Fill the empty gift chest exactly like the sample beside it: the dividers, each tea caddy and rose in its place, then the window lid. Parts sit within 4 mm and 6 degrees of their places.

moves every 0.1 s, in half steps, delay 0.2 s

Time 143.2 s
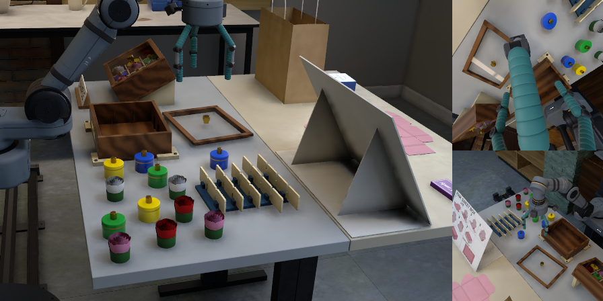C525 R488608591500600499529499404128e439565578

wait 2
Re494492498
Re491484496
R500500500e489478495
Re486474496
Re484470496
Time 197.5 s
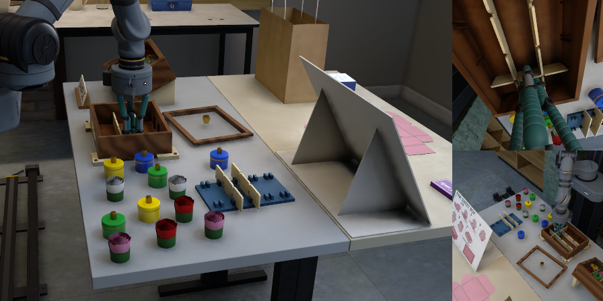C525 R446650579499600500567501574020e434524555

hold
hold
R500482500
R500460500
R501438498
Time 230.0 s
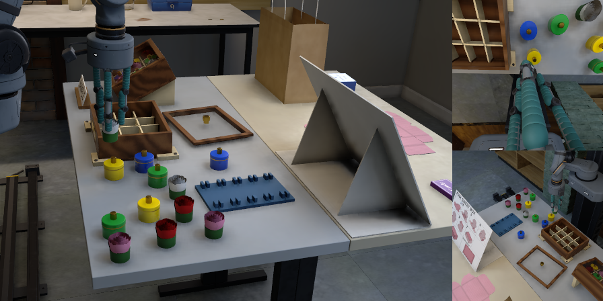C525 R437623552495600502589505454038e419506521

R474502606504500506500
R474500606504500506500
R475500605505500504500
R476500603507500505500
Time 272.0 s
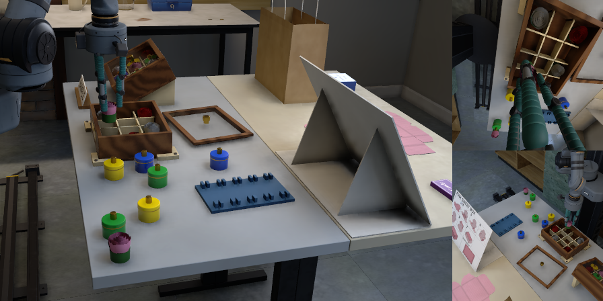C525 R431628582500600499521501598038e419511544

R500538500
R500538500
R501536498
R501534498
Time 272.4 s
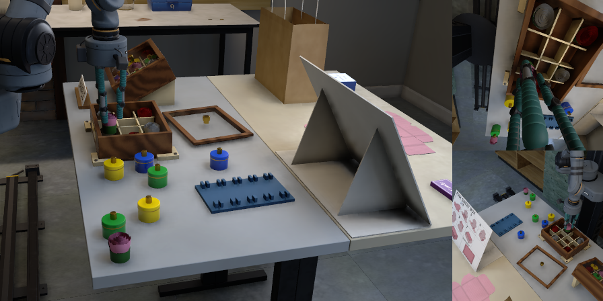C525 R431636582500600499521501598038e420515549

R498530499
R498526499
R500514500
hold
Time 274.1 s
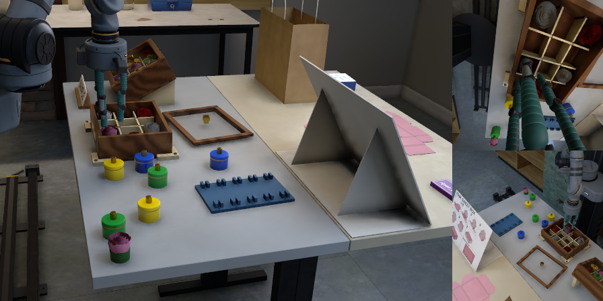C525 R431632580500600500521500598044e420512545

R523490404500524500500
R525502395498528499500
R525510395498530499500e499494435
R525510395498528499500
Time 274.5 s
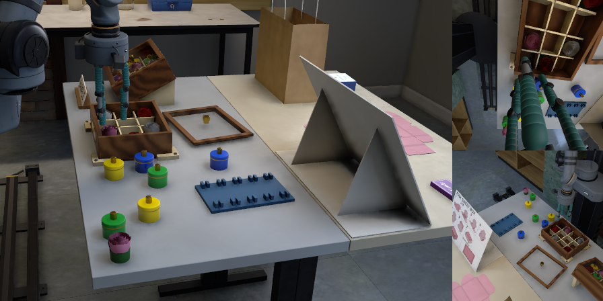C525 R436628560501600500537500593051e420507530

R524510393498528499500
R526510394498530499500
R527510394498530499500e500506437
R526510394500530500500e498508432
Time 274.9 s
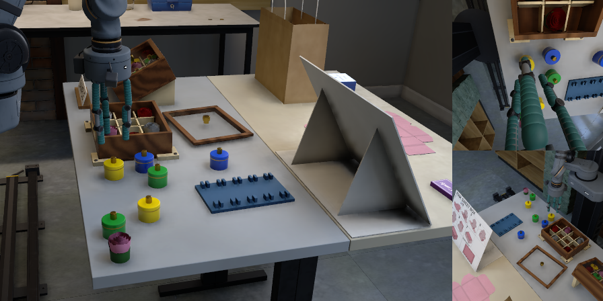C525 R441631537501600500557500582051e420506516

R524510393500530500500
R526510394498530499500
R527510396496528498500
R526510394498528499500
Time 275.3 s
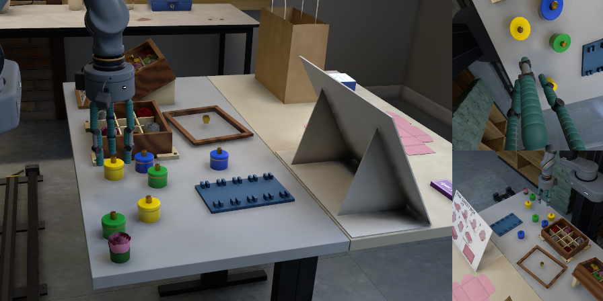C525 R446633514500600500574500567051e421507501

R524510393498530499500
R524510391498530499500
R528510392496528498500
R526510394496528498500
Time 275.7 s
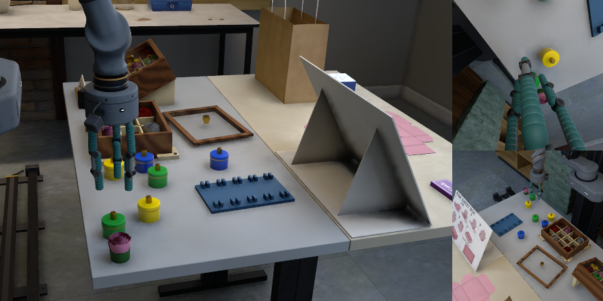C525 R451635490500600500587500549051e424509487

R524508397498528499500
R523508404498528499500
R521508424498522499500
R515506450498514499500
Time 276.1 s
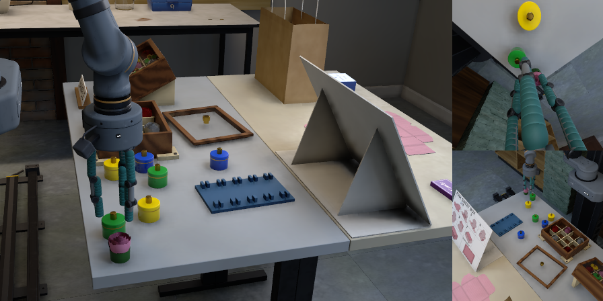C525 R456637468500600500596500529051e426513473

R508502475
hold
hold
R501500503498500499500
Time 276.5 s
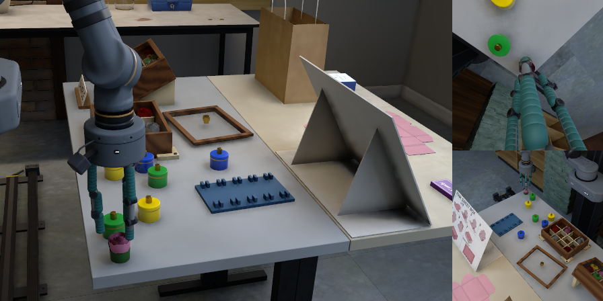C525 R457638461500600500597500523051e427515469

R500500500
hold
hold
R499502502
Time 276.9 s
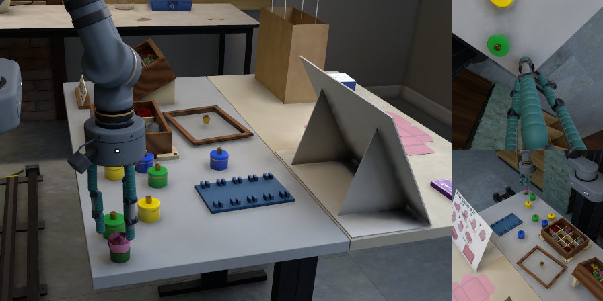C525 R457638461500600499597500523051e427515470

R499506502
R497514501
R497522501
R500526500
R500524500
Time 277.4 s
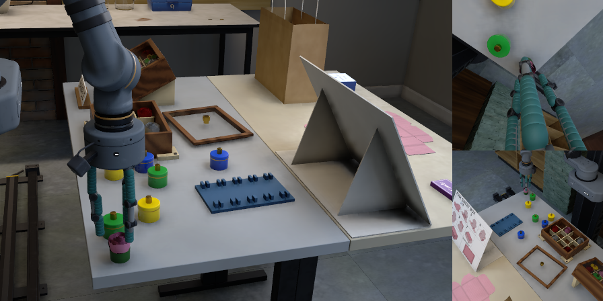C525 R457641461500600499597500523051e428516469

R500514500
hold
R500500500
R500500500500500500485
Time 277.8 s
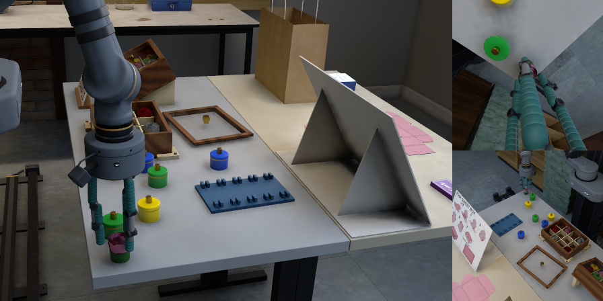C525 R457644461500600499597500523051e430518469

hold
hold
hold
hold
hold
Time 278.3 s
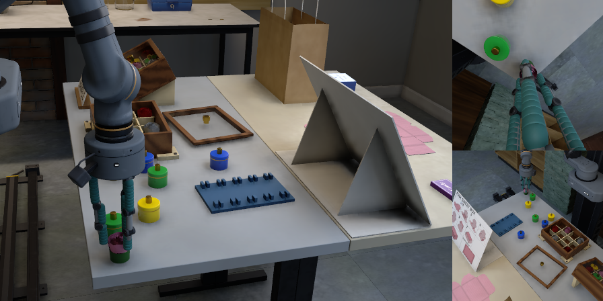C525 R457644461500600499597500523039e430518469

R500482500
R500460500
R500436500
R500422504
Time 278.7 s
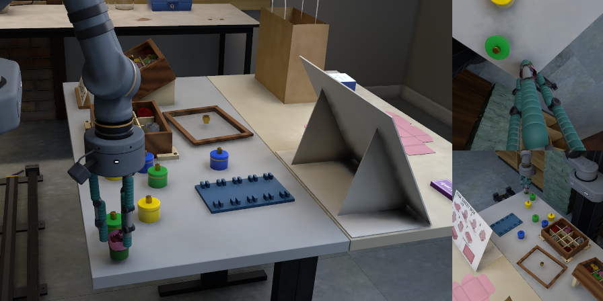C525 R457640461500600499597500523038e428516469

R498428525500498500500
R493446552500494500500
R490468580499486502500
R489486597501478503500
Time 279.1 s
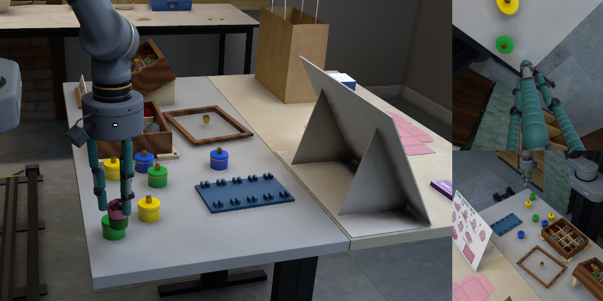C525 R456625467501600499597499525038e418507475

R488496606501474503500
R485500607502474501500
R485502607502474501500e498496547
R484502609502474501500e503498549
